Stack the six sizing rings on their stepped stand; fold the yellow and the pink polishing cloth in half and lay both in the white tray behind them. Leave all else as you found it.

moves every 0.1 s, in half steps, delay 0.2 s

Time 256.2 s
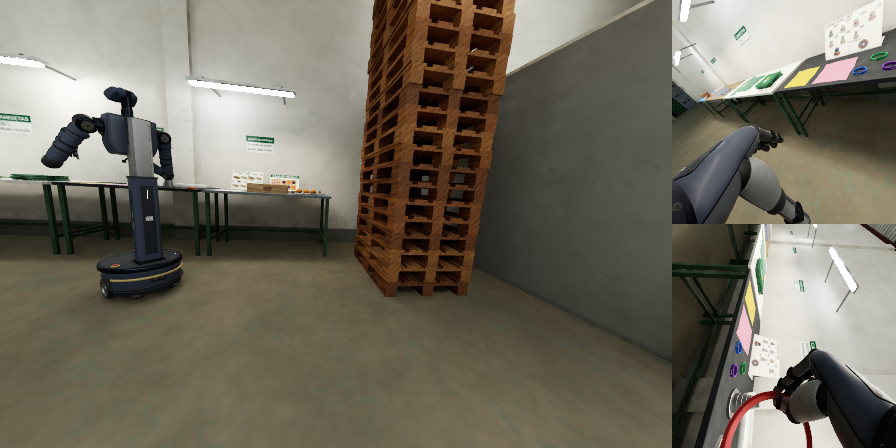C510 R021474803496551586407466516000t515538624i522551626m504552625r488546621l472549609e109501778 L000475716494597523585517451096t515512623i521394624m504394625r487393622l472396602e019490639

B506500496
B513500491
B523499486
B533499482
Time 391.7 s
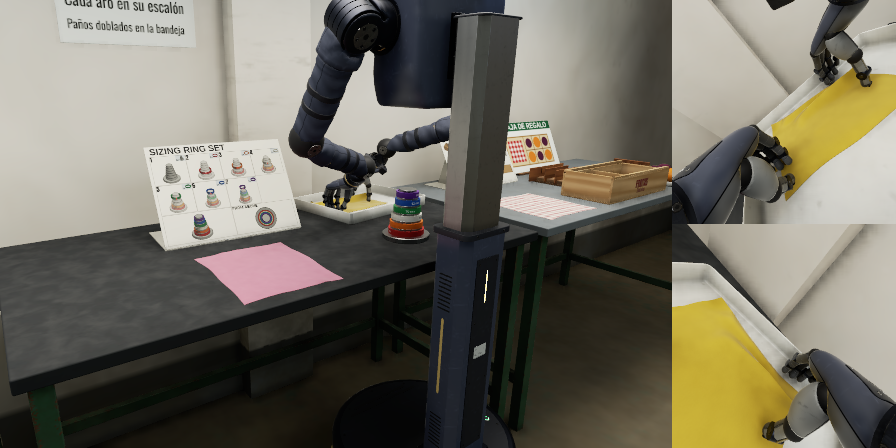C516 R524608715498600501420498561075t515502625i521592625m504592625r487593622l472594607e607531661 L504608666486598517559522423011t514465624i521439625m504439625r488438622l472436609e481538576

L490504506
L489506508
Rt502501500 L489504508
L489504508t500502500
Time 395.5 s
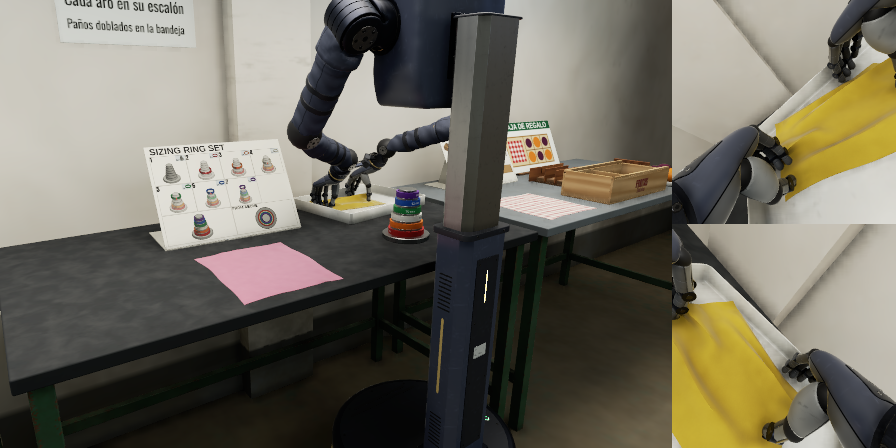C516 R523608715498600501420498560076t515501625i521592625m504592625r487593622l472594607e607531661 L494608675495600506561508421014t515467624i521439625m504439625r488438622l472436609e480533582

L506504497
L509504491
L512504491i499500500
L512506491
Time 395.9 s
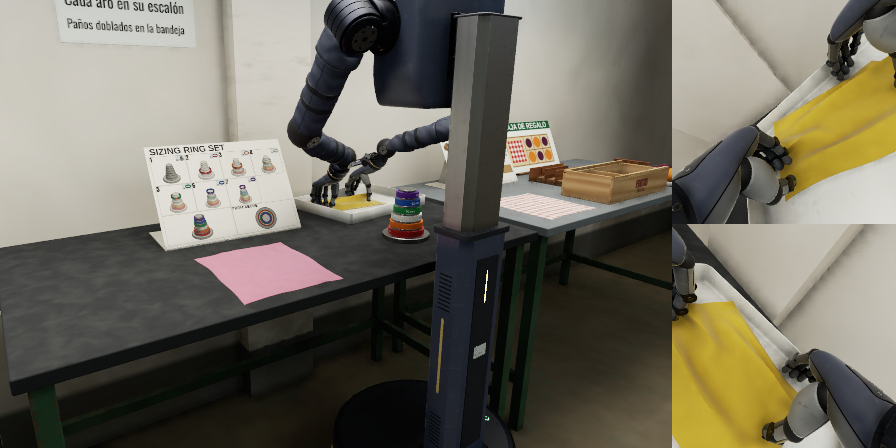C516 R523608715498600501420498560076t515501625i521592625m504592625r487593622l472594607e607531661 L494608674497600504561505421014t515467624i521439625m504439625r488438622l472436609e480533583

L512506491
L513506489
L515506490
L513508489m501500501
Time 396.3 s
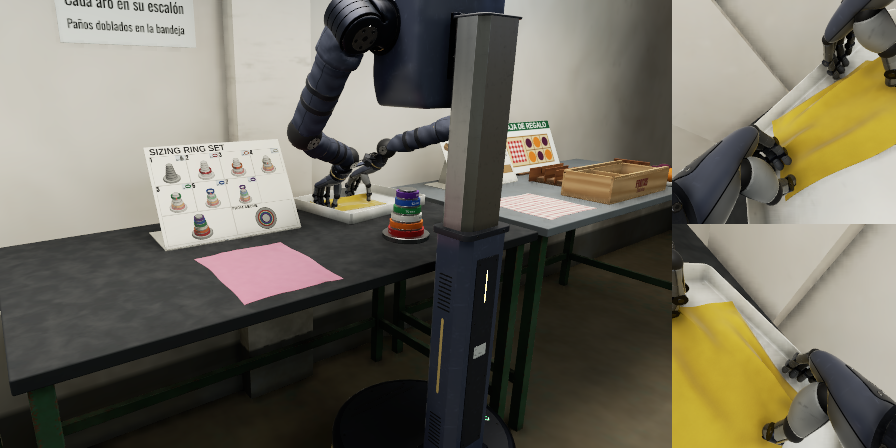C516 R523608715498600501420498560076t515501625i521592625m504592625r487593622l472594607e606531661 L497608672496600504561505421013t515467624i520438625m504439625r488438622l472436609e480534582

L512506491t500502501i501501500
L513506489
L513506489
L513508489
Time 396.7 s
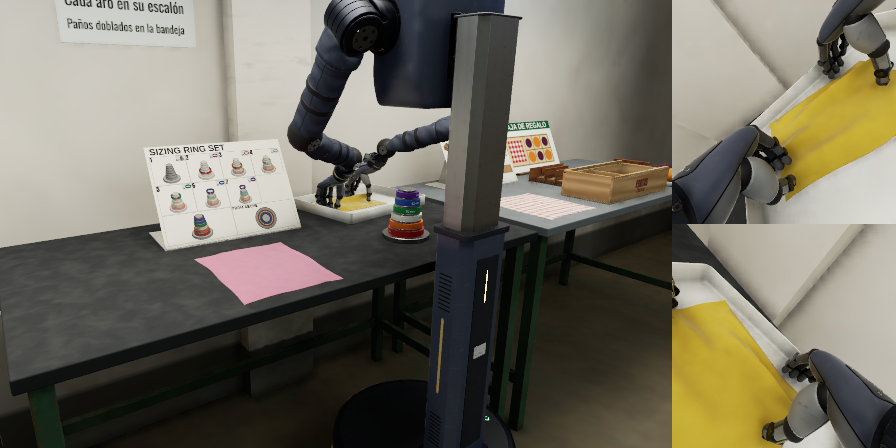C516 R523608715498600501420498561076t515501625i521592625m504592625r487593622l472594607e607531661 L499608670496600504561505421013t515467624i521439625m505439626r488438622l472436609e480535580

Rt502500499 L513508489
L510508490t500503500m499500500
hold
hold
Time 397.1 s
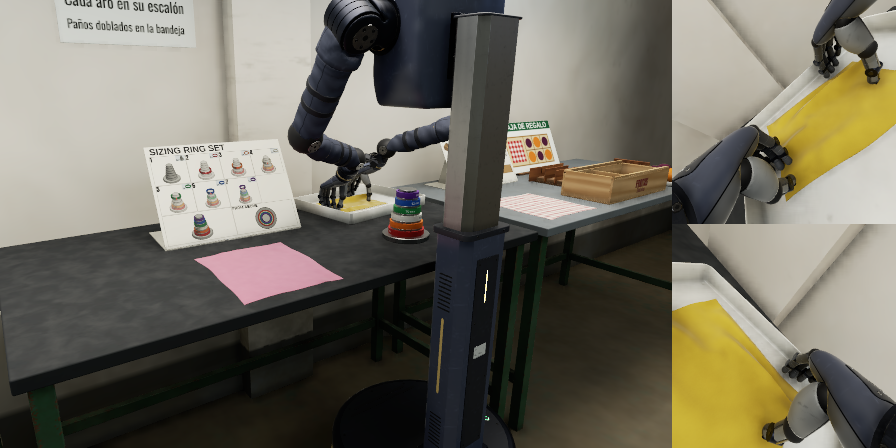C516 R523608715498600501420498561076t515501624i521592625m504592625r487593622l472594607e607531661 L501608669497600504561505421013t515467624i521439625m505439626r488438622l472436609e481536580

Lt500503501m500499500
Rt501501501
R500496500 L501500498i499500500
R500476500 L501480498
R501452498 L501456498
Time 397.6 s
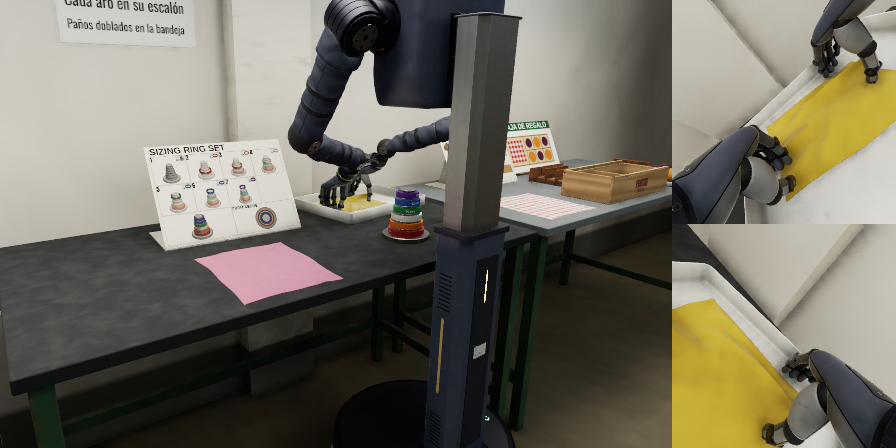C516 R524608715498600501420498560076t515501624i521592625m504592625r487593622l472594607e607531661 L502608668497600504561505421014t515468624i521439625m504439625r488438622l472436609e481536579

R507432490t499500500 L505434496t500499500
R519426478t499493500i500506500m500506500r500506500l500505498 L514424487t500505500i501493500m500494500r500493500l500494500e472488496
R537428461502502501500t499486498i500514499m500514500r500511500l499510495 L528422474502502501500t500513499i501485500m500486500r500487500l500489500e476492494
R550436445 L540422465t500521499i500479500m500484500r500481500l498479500e484496491
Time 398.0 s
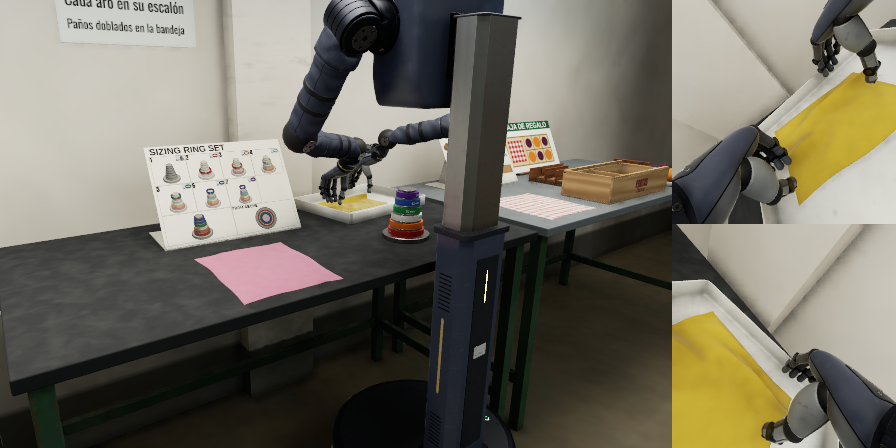C516 R525598713498600502420497561076t516502624i521592625m504592625r487593622l472594607e612529662 L502598667497600504561505421016t515470625i520439625m504438625r488438622l472436609e477535578

R559440437503502504500t500492499i500507499r500507500 L548424458502502501500t500526500i500474500m500480501r500476500l500478499e490500493
R560442435r500505500 L552424455502502501500t500525500i500473500m500477501r500477501l500478496e497500496
R561444433501500503500l500503498 L550424454501502503500t500523498i500479499m500473499r500479500l501484494e502500501
R559442434501500503500 L546428457501502503500t500515498m500480499r500486499l501489495e506500506
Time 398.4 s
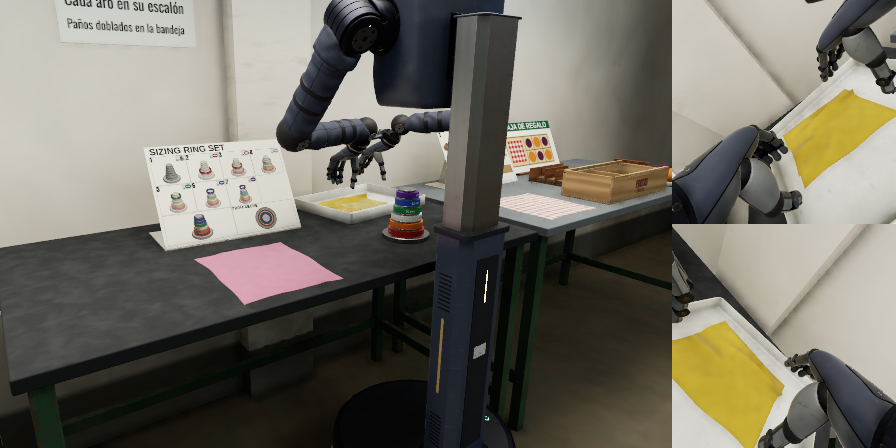C516 R535584702496600504422494562096t515488623i521606624m504606625r487604622l472602604e629525659 L511581660496600506560507420062t515493625i521413626m504418626r487415622l471412609e473534576

R560444435501502503500 L540442465502502501500i500494499r500489499l500493496
R556448439 L530458475500502500500l500493496
R547456448500500500500 L514480487
R533470464500500500500 L504494497
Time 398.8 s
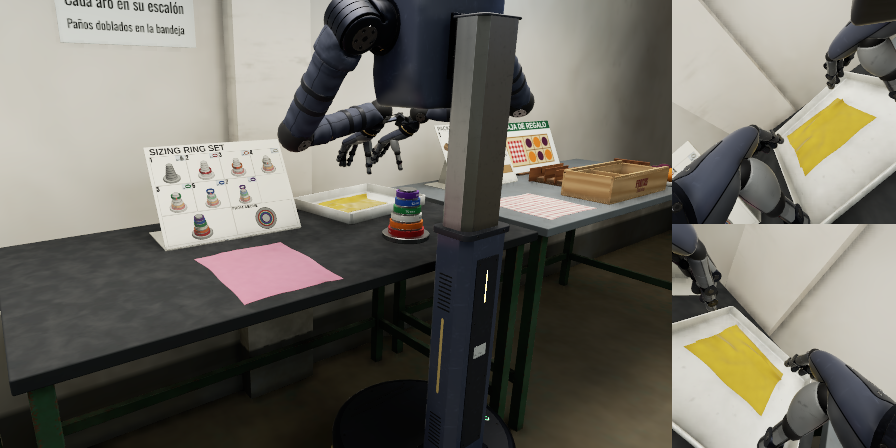C516 R548571688494600506422491562096t515488623i521606624m504606625r487607622l473601604e647517655 L520567651495600507558509419096t515512623i521395624m504395625r487395622l472400604e474534577

R517486482 Ll499497498
hold
hold
hold
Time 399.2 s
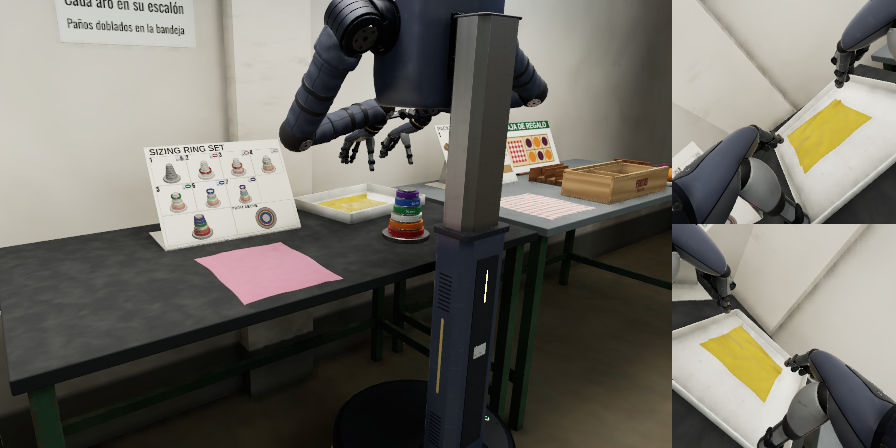C516 R554566682493600506422491562096t515488623i521606624m504606625r487607622l473601604e656508653 L521566651495600507558508419096t515512623i521395625m504394625r487393622l473398604e475534577

hold
hold
L501500498
hold
L501500498
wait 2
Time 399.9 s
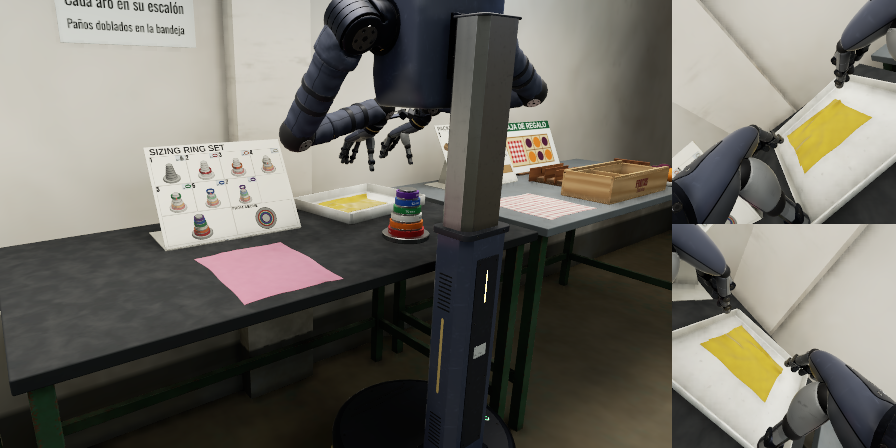C516 R554566682493600506422491562096t515488623i521606624m504606625r487607622l473601604e656508653 L521566650495600507558508419096t515512623i521395625m504394625r487393622l473399604e475534577

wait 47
B499500500
B492500500
B479500500
B465500500
B453500499
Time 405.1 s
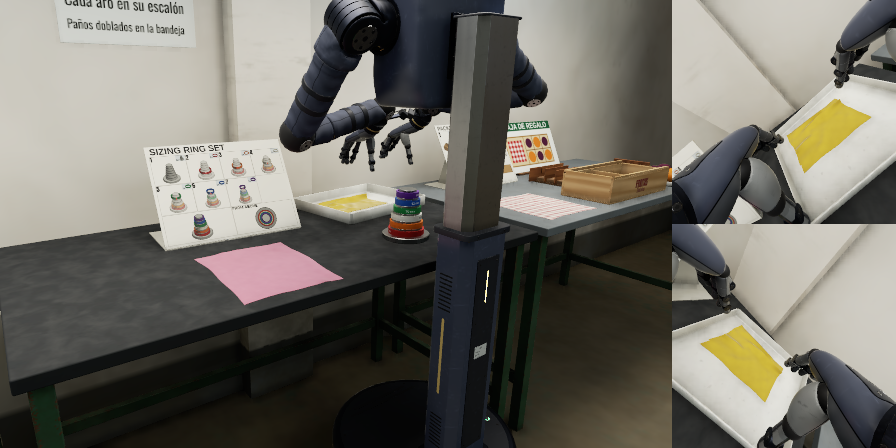C516 R555566681494600505422492562096t515488623i521606624m504606625r487607622l473601604e658508650 L522566649496600506558508419096t515512623i521395625m504394625r487393622l473399604e477535574

B444500499
R503496495 B439500499
B440500499
B444500499
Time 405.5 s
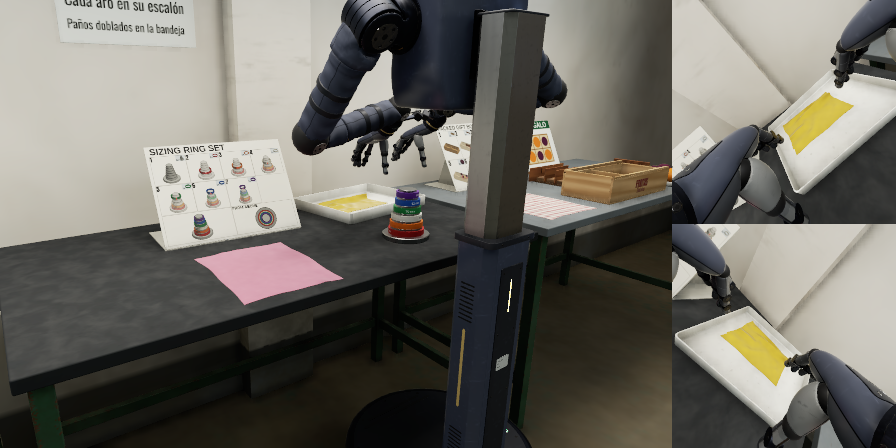C516 R566566666494600505422492562096t515488623i521606624m504606625r487607622l473601604e667508637 L533566635495600507558508419096t515512623i521395625m504394625r487393622l473399604e487535562

B453500500
B464500500
B479500500
B492500502
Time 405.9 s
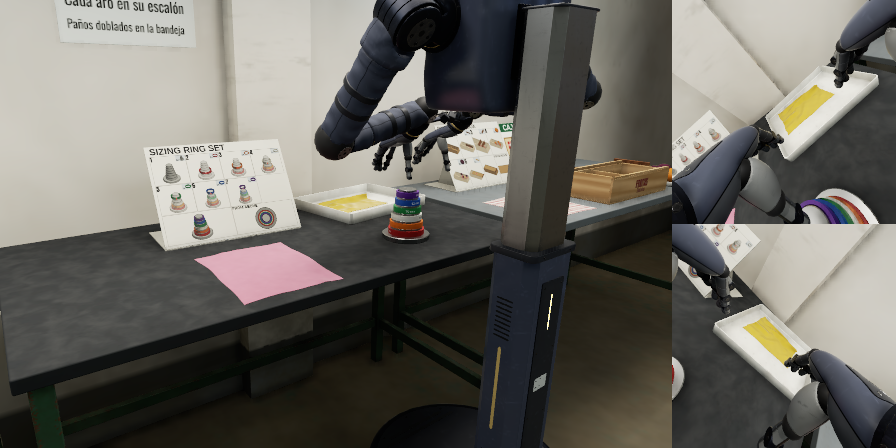C516 R580566646493600506423491563096t515488623i521606624m504606625r487607622l473601604e681508618 L547566615495600507558509419096t515512623i521395625m504394625r487393622l473399604e501535543

B499500510
B500500523
R497500501 B499500538
R498496495 L498498495 B498500550
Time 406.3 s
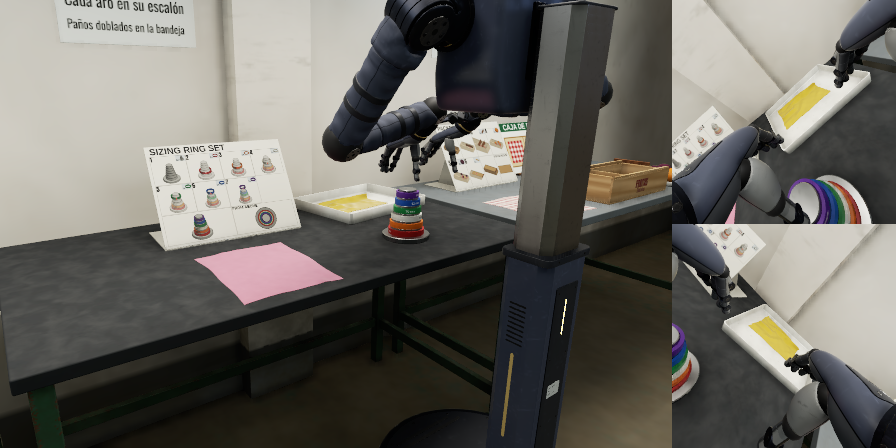C516 R582566642493600506422491562096t515488623i521606624m504606625r487607622l473601604e684508614 L550566610495600507559508419096t515512623i521395625m504394625r487393622l473399604e504535537

B498500560
R497500496 L497498496 B498500567
B498500573
B497500576
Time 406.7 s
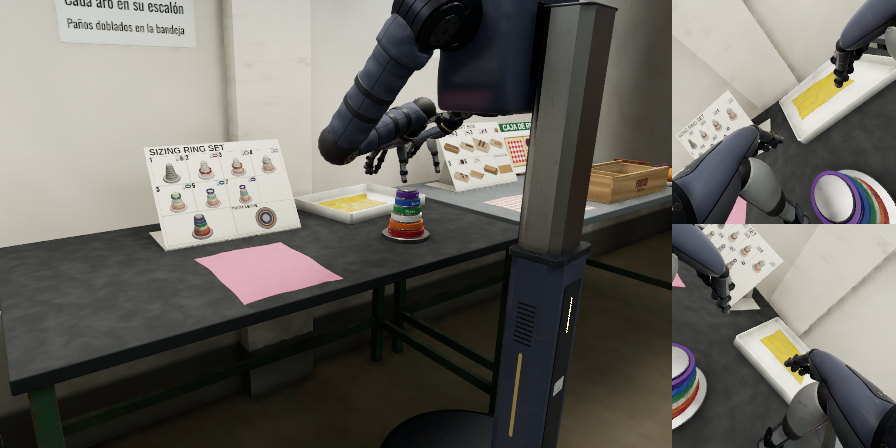C516 R565566638493600505414491551096t515488623i521606624m504606625r487607622l473601604e670509625 L537566603494600506569508428096t515512623i521395625m504394625r487393622l473399604e502535524

B497500577
B497500574
R501498498 B497500569
B498500562
